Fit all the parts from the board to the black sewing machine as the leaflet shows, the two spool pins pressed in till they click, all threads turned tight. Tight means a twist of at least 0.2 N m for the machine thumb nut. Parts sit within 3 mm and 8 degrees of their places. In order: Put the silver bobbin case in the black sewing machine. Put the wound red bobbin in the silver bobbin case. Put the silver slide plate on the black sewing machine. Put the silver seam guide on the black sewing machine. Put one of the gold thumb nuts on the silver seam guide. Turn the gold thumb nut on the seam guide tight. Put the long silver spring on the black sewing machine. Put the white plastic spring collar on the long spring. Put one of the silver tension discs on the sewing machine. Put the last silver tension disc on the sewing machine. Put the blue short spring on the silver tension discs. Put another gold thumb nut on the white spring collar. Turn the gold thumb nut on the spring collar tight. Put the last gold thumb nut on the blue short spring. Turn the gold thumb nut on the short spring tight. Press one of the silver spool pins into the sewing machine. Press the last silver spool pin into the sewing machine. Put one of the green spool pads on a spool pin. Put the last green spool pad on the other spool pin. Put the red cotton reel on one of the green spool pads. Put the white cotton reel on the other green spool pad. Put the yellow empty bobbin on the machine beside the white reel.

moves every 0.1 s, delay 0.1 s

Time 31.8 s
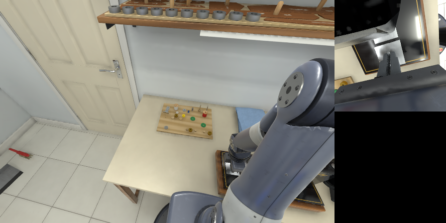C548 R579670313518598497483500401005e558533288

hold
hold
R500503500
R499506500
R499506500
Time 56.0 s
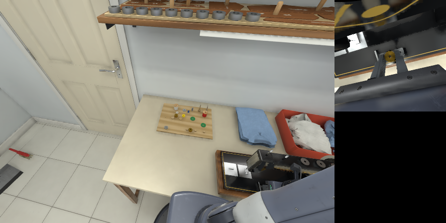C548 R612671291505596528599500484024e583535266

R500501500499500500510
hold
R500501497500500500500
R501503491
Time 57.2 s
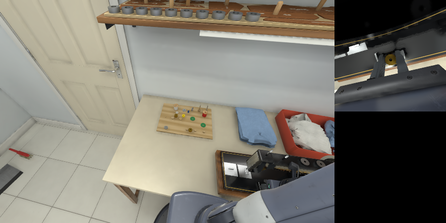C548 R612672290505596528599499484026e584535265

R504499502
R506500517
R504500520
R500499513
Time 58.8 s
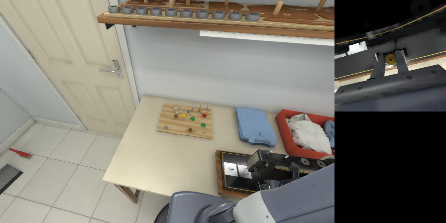C548 R612672291505596528599500484026e584535266

R504500501
R506500517
R505499521
R500499513
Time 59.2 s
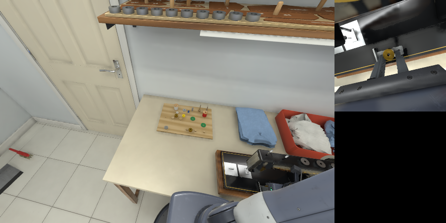C548 R613672291504596528599501484026e585536267

R496500500
R493500484
R495500479
R500500487
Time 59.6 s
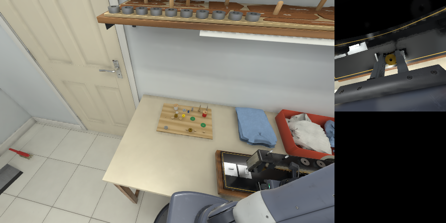C548 R612672291505596528599500484026e584535266

R504500501
R506499516
R504499521
R500499514
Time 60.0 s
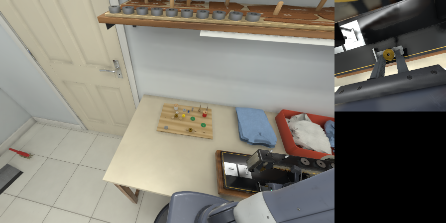C548 R613672291504596528599501484026e585536266

R495500499
R494500483
R495500479
R500500486
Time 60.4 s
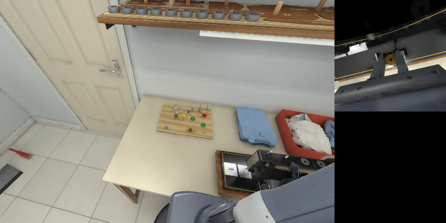C548 R612672291505596528599500484026e584535266

R504500501
R506500517
R505500521
R500499513
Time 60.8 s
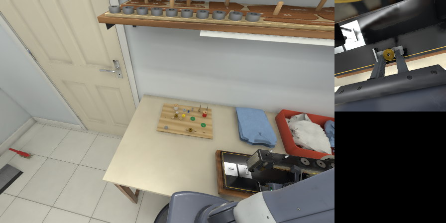C548 R613672291504596528599501484026e585536267

R496500500
R493500484
R495500479
R500500487
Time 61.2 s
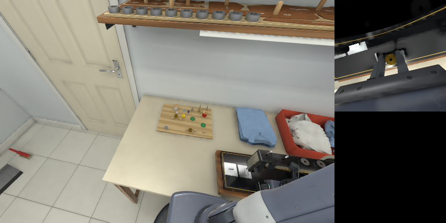C548 R612672291505596528599500484026e584535266

R504500502
R506500517
R504499521
R500499513
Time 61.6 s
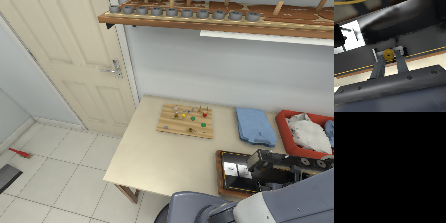C548 R613672291504596528599501484026e585536267

R496500500
R494500483
R495500479
R500500486
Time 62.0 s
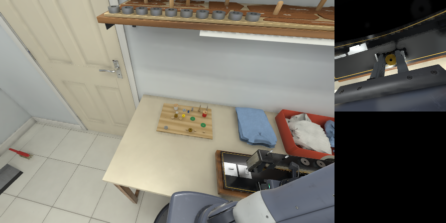C548 R612672291505596528599500484026e584535266

R504500501
R506500517
R504499521
R500499513
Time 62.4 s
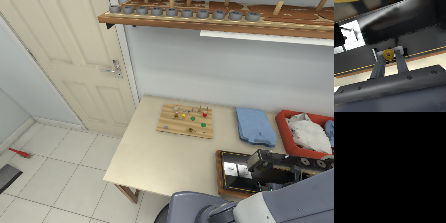C548 R613672291504596528599501484026e585536267

R495500499
R494500483
R495500483
R499500497
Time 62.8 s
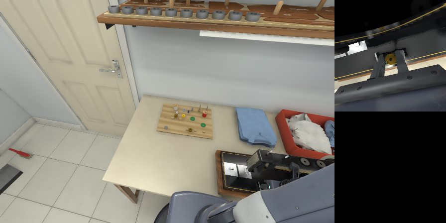C548 R612672291505596528599500484025e584535266

R501500506
hold
hold
hold
